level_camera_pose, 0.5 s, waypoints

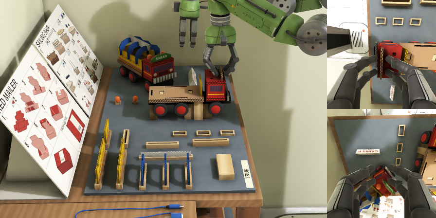R 63 649 1772, -8 100 0, 0 0 -100, 28, tips 18 -22 147, 18 22 147, -18 22 147, -18 -22 147. L 159 667 1556, 3 100 0, -100 3 0, 18, tips 18 17 147, 18 -17 147, -18 -17 147, -18 17 147. Base. Camera 833, -1 46 89, 100 3 0
R516662693492600500500500400028t500500500i500500500m500500500r500500500 L540667639503600500400503500018t500500500i500500500m500500500r500500500 B500500500

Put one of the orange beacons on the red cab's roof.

L540660639503600500400503500018t500499500
